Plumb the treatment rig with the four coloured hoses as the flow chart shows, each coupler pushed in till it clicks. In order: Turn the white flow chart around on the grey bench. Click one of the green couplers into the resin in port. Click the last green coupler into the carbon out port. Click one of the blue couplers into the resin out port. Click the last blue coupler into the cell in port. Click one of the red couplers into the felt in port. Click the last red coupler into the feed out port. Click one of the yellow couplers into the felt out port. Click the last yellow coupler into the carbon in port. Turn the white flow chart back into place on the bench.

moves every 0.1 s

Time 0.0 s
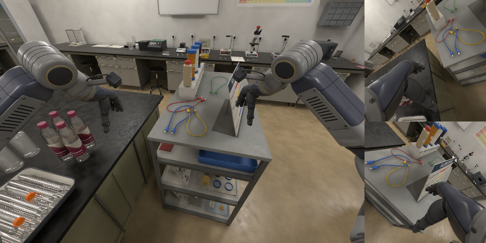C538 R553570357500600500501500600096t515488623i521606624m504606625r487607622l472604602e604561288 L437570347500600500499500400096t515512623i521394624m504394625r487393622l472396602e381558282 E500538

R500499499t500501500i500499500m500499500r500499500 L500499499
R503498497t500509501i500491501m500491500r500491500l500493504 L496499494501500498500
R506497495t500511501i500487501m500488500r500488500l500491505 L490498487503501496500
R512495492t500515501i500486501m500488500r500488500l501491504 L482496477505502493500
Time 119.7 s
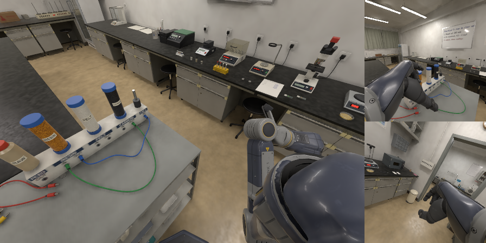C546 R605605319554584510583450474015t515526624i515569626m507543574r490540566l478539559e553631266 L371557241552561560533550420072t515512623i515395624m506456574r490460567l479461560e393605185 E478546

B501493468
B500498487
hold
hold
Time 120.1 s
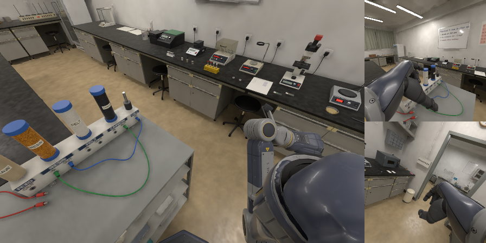C545 R605605319554584510583450474015t515526624i515569626m507543574r490540566l478539559e555631266 L371557241552561560533550420072t515512623i515395624m506456574r490460567l479461560e393605189 E478546

hold
hold
hold
hold
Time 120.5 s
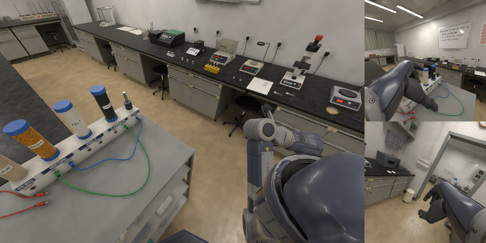C546 R605605319554584510582450474015t515526624i515569626m507543574r490540566l478539559e555631266 L371558241552561560533550420072t515512623i515395624m506456574r490460567l479461560e393605188 E478546

hold
hold
hold
E501500
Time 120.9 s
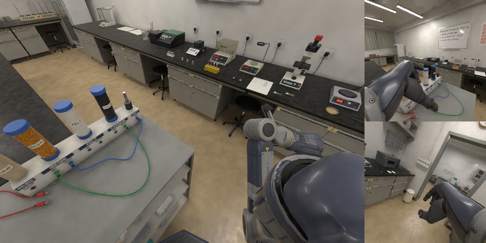C546 R605605319554584510582450474015t515526624i515569626m507543574r490540566l478539559e555631266 L371558241552561560533550420072t515512623i515395624m506456574r490460567l479461560e394605188 E478546

E515500
E541500
E574500
E605500
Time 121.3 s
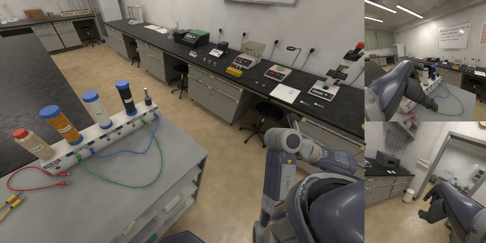C546 R621605295555584499575450457015t515526624i515569626m507543574r490540566l478539559e561631253 L376558266563561548516550415072t515512623i515395624m506456574r490460567l479461560e387605210 E489546

E628500
E639500
E637500
E621500
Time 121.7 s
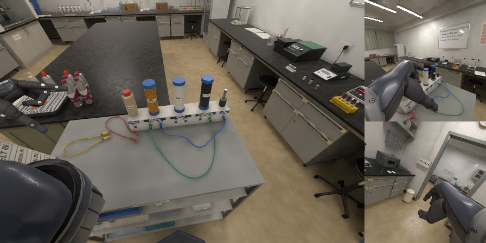C546 R636605214545584468538450422015t515526624i515569626m507543574r490540566l478539559e563631212 L417558327579561504466550421072t515512623i515395624m506456574r490460567l479461560e395605274 E523546

E594500
E559500
hold
hold
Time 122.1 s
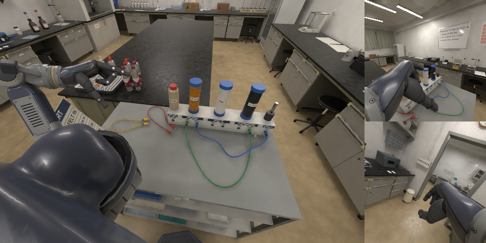C546 R627605178535584458517450415015t515526624i515569626m507543574r490540566l478539559e556631195 L445558344578561484446550432072t515512623i515395624m506456574r490460567l479461560e410605299 E538546

hold
hold
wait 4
L502507503499500501500t500495502i500511502
L504516509499499503500t500488502i500517502
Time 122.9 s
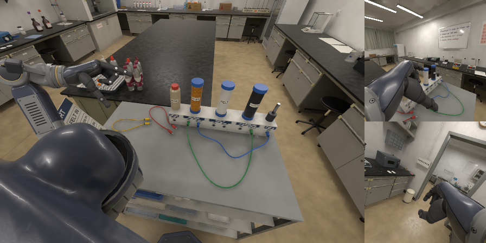C546 R626605177535584457516450415015t515526624i515569626m507543574r490540566l478539559e556631195 L446559345577561483445549432070t515511623i515397624m506456574r490460567l479461560e411605299 E539546

L507526516498498504500t500489501i500516501
L509535522497498506500t500488500i500511500
L510541526496498507500t500491500i500511500
L511545527496497507500t500489500i500512500e510510498
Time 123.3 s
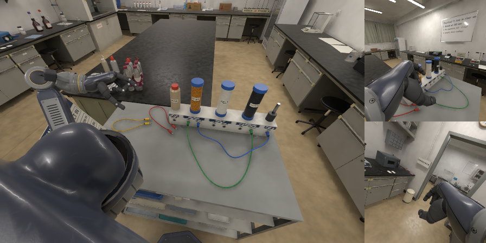C546 R626605177535584457516450415015t515526624i515569626m507543574r490540566l478539559e556631195 L450574354572567482444542429045t515496625i515416626m506456574r490460567l479461560e415609300 E539546

L511546528496497507500t500489500i500511500e509509498
L510545528496497508500t500490500i500512500e509507501
L511545528496497508500t500490500i500506500e509506503
L511546528496496508500t500491500i500505500
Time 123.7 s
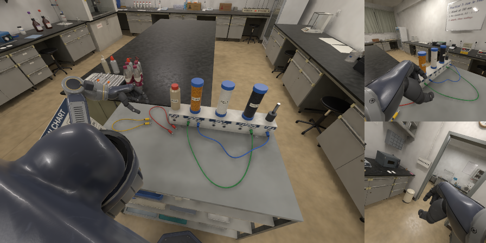C546 R626605177535584457516450415015t515526624i515569626m507543574r490540566l478539559e556631195 L454595367565573480442530424026t515484625i515429626m506456574r490460567l479461560e419613300 E539546

L511546528496496508500t500491500
L511545528496497507500t500492498i501513497m500500499r500499498l500499499
L511546528495497507500t500498500i500501500m501500500r500499499l500499500
L511546529495497508500t501492498i501508498m500500499e505497511
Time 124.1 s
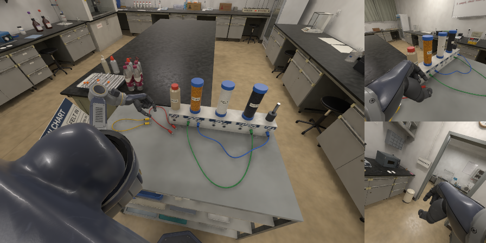C546 R626605177535584457516450415015t515526624i515569626m507543574r490540566l478539559e556631195 L459616380558578476443518420013t515474624i516437624m506456574r490460566l478461559e423614304 E539546

L511545529496497508500t500500501i499494501m500500501
L511544528496496507500
L511543526496497507500t499503501
L510541523497497506500
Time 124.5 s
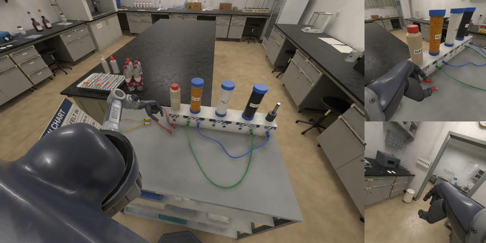C546 R626605177535584457516450415015t515526624i515569626m507543574r490540566l478539559e556631195 L464637393550582472445505417015t515474625i515432625m506456575r490459566l478460560e427611311 E539546

L509536517498497504500
L507531510499498503500
L505524504
L504519499
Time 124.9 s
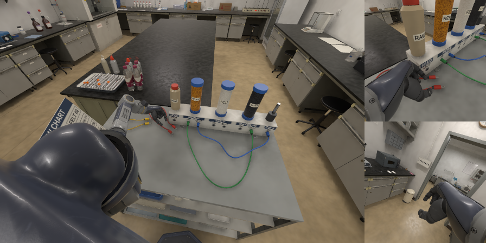C546 R626605176535584457516450415015t515526624i515569626m507543574r490540566l478539559e556631194 L467652398546584471447500415015t515475625i515432625m506456575r490459566l478460560e431611315 E539546

L503514497e501502498
L503509498
L501503499
hold
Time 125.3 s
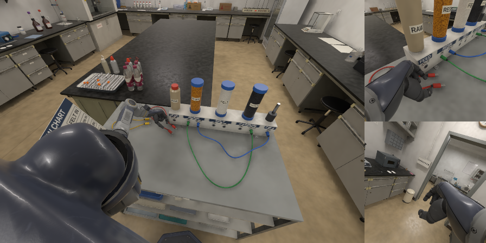C546 R626605176535584457516450415015t515526624i515569626m507543574r490540566l478539559e556631195 L468657398547584471447500415016t515475625i515432625m506456575r490459566l478460560e432611315 E539546

hold
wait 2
L502501497
L504503496
L507506495
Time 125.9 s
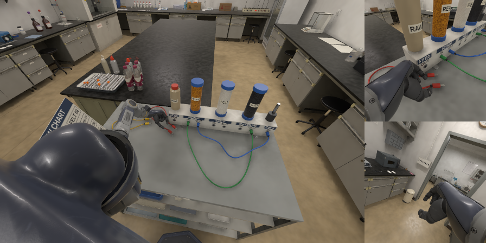C546 R626605176535584457516450415015t515526624i515569626m507543574r490540566l478539559e556631195 L469658397547584471447500415016t515475625i515432625m506456575r490459566l478460560e432612314 E539546

L509508493
L510508493500499501500
L510509493
L508509494
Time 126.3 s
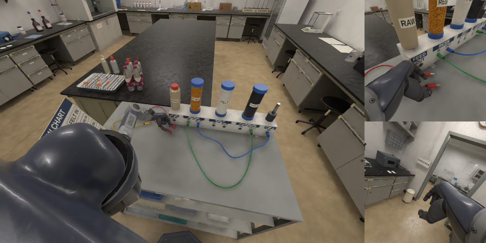C546 R626605177535584457516450415015t515526624i515569626m507543574r490540566l478539559e556631195 L473662395546584472448500415016t515475625i515432625m506456575r490459566l478460560e434615311 E539546

L506510495
L504508496
L503507497
L502505498
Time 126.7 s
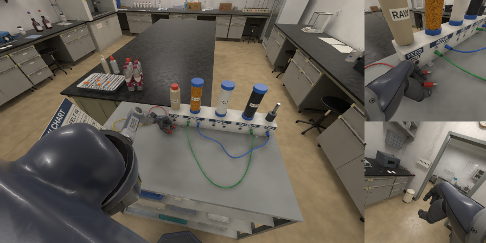C546 R626605177535584457516450415015t515526624i515569626m507543574r490540566l478539559e556631195 L476666393546584472448500415016t515475625i515432625m506456575r490459566l478460560e435617310 E539546

L501503498
hold
hold
Lt500494500i500504500
L500500499
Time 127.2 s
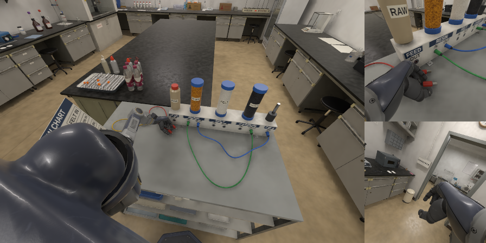C546 R626605177535584457516450415015t515526624i515569626m507543574r490540566l478539559e556631195 L476667393546584472448500415014t515474625i515432625m506456575r490459566l478460560e435617310 E539546

Lt500494500i500505500
Lt499494500i500505500
Lt499495500i500505500
Lt499495500i500505500
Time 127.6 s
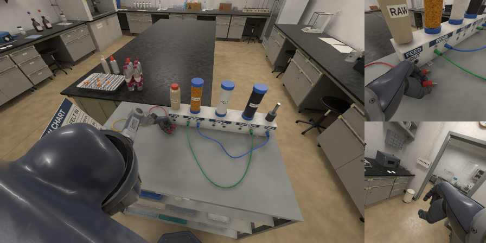C546 R626605177535584457516450415015t515526624i515569626m507543574r490540566l478539559e556631195 L476667393546584471448500415006t516468625i515437626m506456575r490459566l478460560e435617311 E539546

Lt500494498i501505499m500500499
Lt501484494i503515495m500500497r500500498l501500498
Lt502474489i505524489r500500497
L500500499t501479492i503519492m500500497l501500497
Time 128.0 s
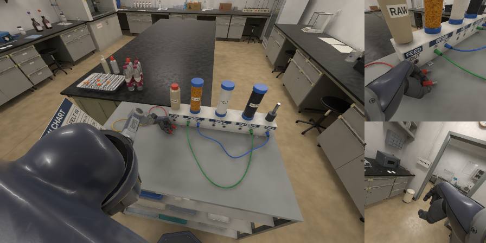C546 R626605177535584457516450415015t515526624i515569626m507543574r490540566l478539559e556631195 L476667393546584471448500415002t516465624i515440625m506456572r490459564l479460558e435617310 E539546

Lt500488496i502511496m500500497r500500497
Lm500500497r500500497l500500498
Lm500500497l500500498
Lm500500497r500500497l500500498
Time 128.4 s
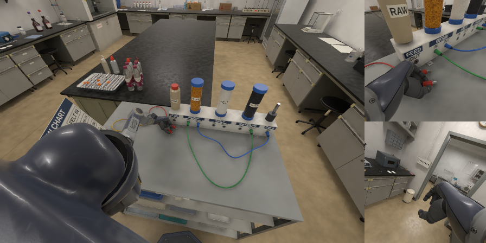C546 R626605177535584457516450415015t515526624i515569626m507543574r490540566l478539559e556631195 L476667393546584472448500415003t516466624i516440625m506456569r490460561l479460555e436617310 E539546

Lm500500497l500499498
L500497499m500500497r500499497l500499498
L500492499m500500497l500499498
L500485499m500500497r500499498l500499498
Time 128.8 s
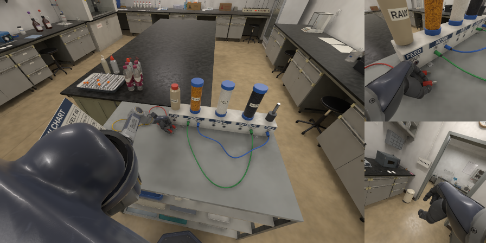C546 R626605176535584457516450415015t515526624i515569626m507543574r490540566l478539559e556631195 L476665393546584472448500415003t516466624i516440625m507456565r490459558l478459553e435617310 E539546

L500478498t500488496l500499498
L501474498m500499498r499499499
L502473498500498500500
L506476497499494500500e495502493
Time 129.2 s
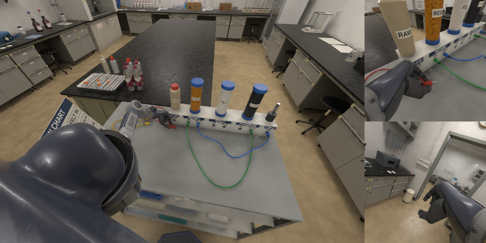C546 R626605176535584457516450415015t515526624i515569626m507543574r490540566l478539559e556631195 L477654393547584473450500413003t516466624i516440625m507455563r490458557l478458551e434617309 E539546

L512482495498488501500r500499499
L518488493497482502500
L524494491496478502500t500487495i502513495
L528497491496474501500t501484494i503516494
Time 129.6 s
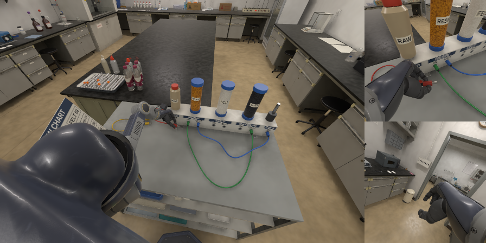C546 R626605177535584457516450415015t515526624i515569626m507543574r490540566l478539559e556631195 L486650391551584483477494403003t516466624i516440625m507455563r490457556l478458551e436622301 E539546

L530499490495472501500t501481493i503518493
L530499490495472501500t502478492i504520492
L529500491495472501500t502476490i504523490
L529500491495472500500t502474489i504525489
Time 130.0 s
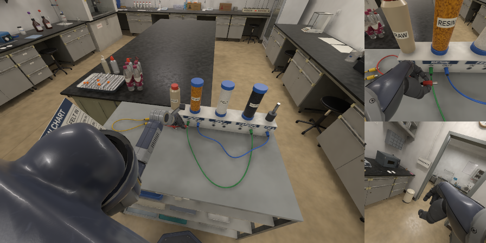C546 R626605177535584457516450415015t515526624i515569626m507543574r490540566l478539559e556631195 L499650387554584499520486403002t516465624i519440625m507455563r490457556l478458551e445628294 E539546

L529499491495471499500i502526488
L528499491495471499500t504474489
L529500490495471499500t506474489e513497516
L529500491496471498500e514494523
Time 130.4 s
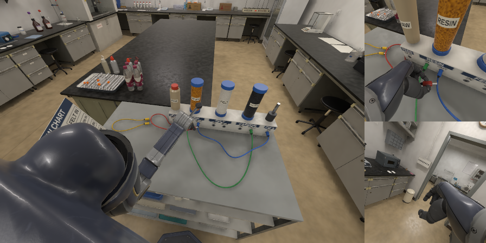C546 R626605177535584457516450415015t515526624i515569626m507543574r490540566l478539559e555631195 L512650384551584516559479422002t515465624i517441625m507455563r490457556l478458551e452628297 E539546

L529500492496472497500e519492526
L530500491496472496500e525489527
L530499491496471496500
L529499491496472496500
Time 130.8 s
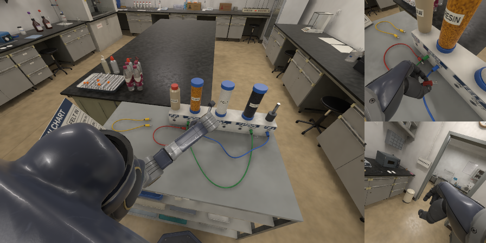C546 R626605176535584457516450415015t515526624i515569626m507543574r490540566l478539559e555631195 L526650381545583533585472456002t516465624i517441625m507455562r490457556l478458551e463624308 E539546

L529500490497472495500
L528501492498473495500
L526502495498476496500
L521505498498481497500
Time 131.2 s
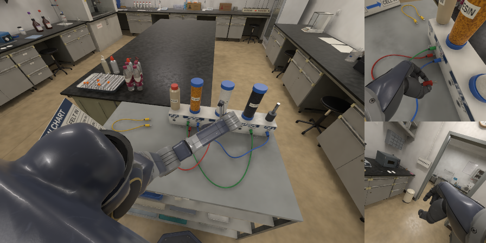C546 R626605176535584457516450415015t515526624i515569626m507543574r490540566l478539559e555631195 L537651379535582546593465492002t517465624i517441625m507455562r490457556l478458551e479618314 E539546

L514509503499487497500t503476490i503521491
L508512508499493498500t502484494i501514495
L504513511t502486495i501512496
L502512510
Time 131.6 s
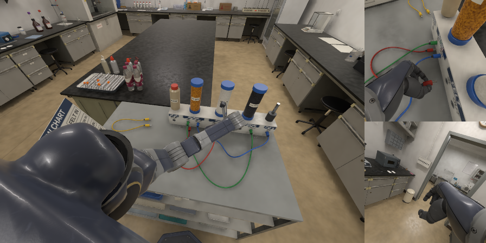C546 R626605176535584458516450415015t515526624i515569626m507543574r490540566l478539559e555631195 L541657382531582548593464501003t518465624i516440625m507455562r490457556l478458551e487613316 E539546

L500509508t501488496i502511496
L499505505
hold
Lt498488496i502512496
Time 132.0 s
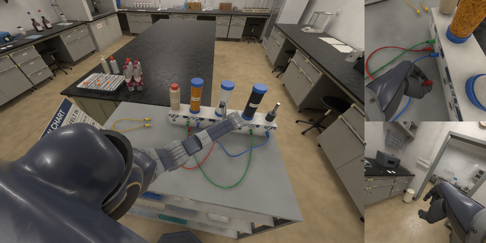C546 R626605176534584458516450415015t515526624i515569626m507543574r490540566l478539559e555631195 L541659384532582548593463501003t518465624i516440625m507455562r490457556l478458551e488612317 E539546

L499499499
hold
hold
L499500500
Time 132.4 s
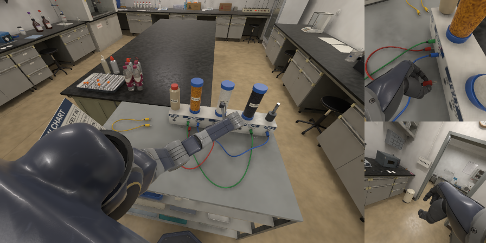C546 R626605176534584458516450415015t515526624i515569626m507543574r490540566l478539559e555631195 L541659384532582548593463501003t516465624i516440625m507455562r490457556l478458551e488612317 E539546

L500500501
L500499503501500500500
L500499505
L501499506501501499500
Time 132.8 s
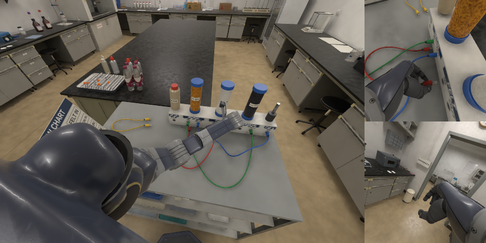C546 R626605176535584458516450415015t515526624i515569626m507543574r490540566l478539559e555631195 L542659386532581549593463500003t516465624i516440625m507455562r490457556l478458551e488611318 E539546

L502499506
L500500504500501500500
L500499503
hold
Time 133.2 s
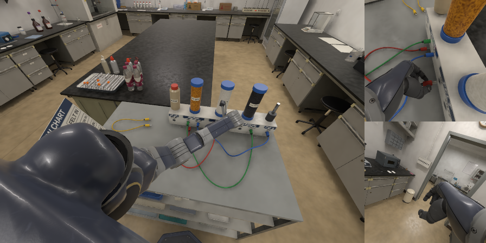C546 R626605176535584458516450415015t515526624i515569626m507543574r490540566l478539559e555631195 L543659388533581548593463499003t516465624i516440625m507455562r490457556l478458551e489610318 E539546

hold
L499500499
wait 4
L498499501
L498499502
L499499503
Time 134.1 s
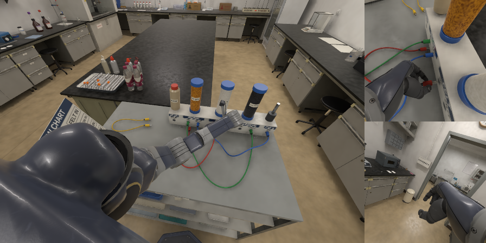C546 R626605176534584458516450415015t515526624i515569626m507543574r490540566l478539559e555631195 L543659389533581548593463499003t516465624i516440625m507455562r490457556l478458551e489610319 E539546

L499499503
L499499504
L499499504
L500499503
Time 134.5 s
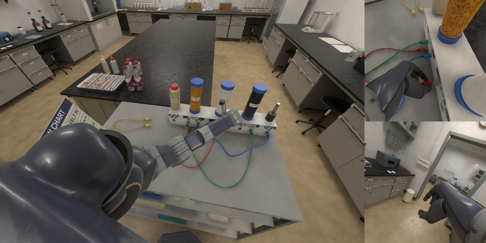C546 R626605176535584458516450415015t515526624i515569626m507543574r490540566l478539559e555631195 L543659391533581548593463499003t516465624i516440625m507455562r490457556l478458551e490609320 E539546

L500500502
hold
L499499501
hold
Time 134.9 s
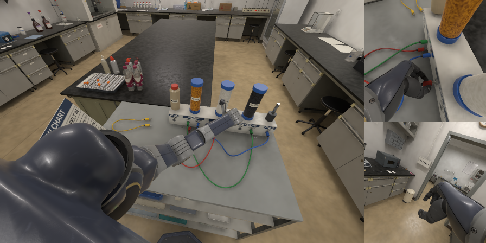C546 R626605176535584458516450415015t515526624i515569626m507543574r490540566l478539559e555631195 L543659391533581548593463499003t516465624i516440625m507455562r490457556l478458551e491608320 E539546

Lt501486496i502514496
Lt502483494i503516494
Lt502481493i503519493
L499499501t503475490i504525489
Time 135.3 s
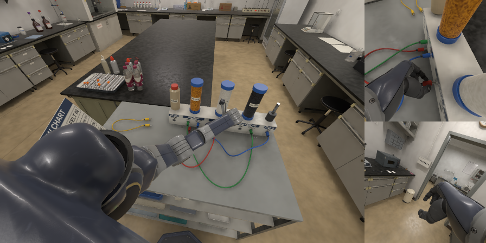C546 R626605176534584458516450415015t515526624i515569626m507543574r490540566l478539559e555631195 L543659392533581548593463499002t516465624i516440625m507455562r490457556l478458551e491608320 E539546

L500499503t504470486i505530485
L500499505t505468485i506532484
L500499506i506532483
L501499506
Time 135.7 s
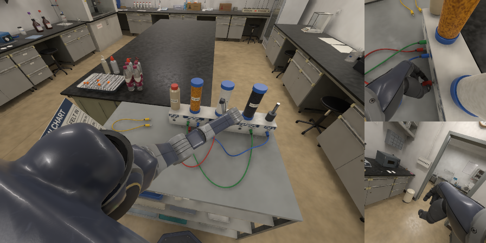C546 R626605177535584458516450415015t515526624i515569626m507543574r490540566l478539559e555631195 L543659393533581548593463499001t515464624i516440625m507455562r490457556l478458551e492607321 E539546

L501500505
L501499505
hold
L501499504
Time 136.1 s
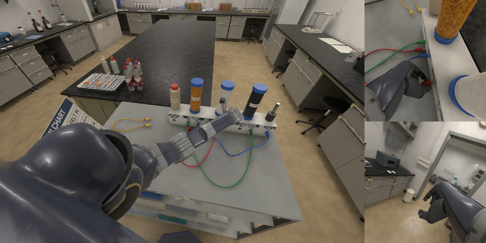C545 R626605177535584458516450415015t515526624i515569626m507543574r490540566l478539559e555631195 L544659394532581548593463499001t515464624i516440625m507455562r490457556l478458551e493606322 E539546

hold
hold
L502499505
L503498507
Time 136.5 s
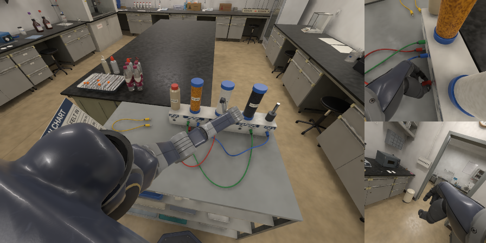C545 R626605177535584458516450415015t515526624i515569626m507543574r490540566l478539559e555631195 L544659394532582548593464500001t514463624i516440625m507455562r490457556l478458551e493605322 E539546

L504498508
L505498508
L506498509
L507498510
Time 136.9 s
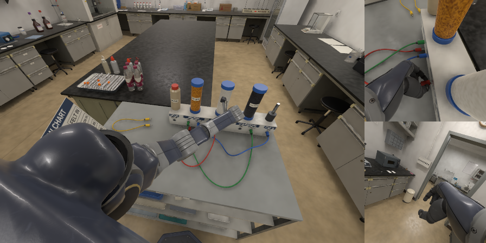C545 R626605177535584458516450415015t515526624i515569626m507543574r490540566l478539559e556631196 L545658396532582548593464500000t511461623i515438625m507455562r490457556l478458551e496603323 E539546

L508497510t507471485
L508497510
hold
hold
hold
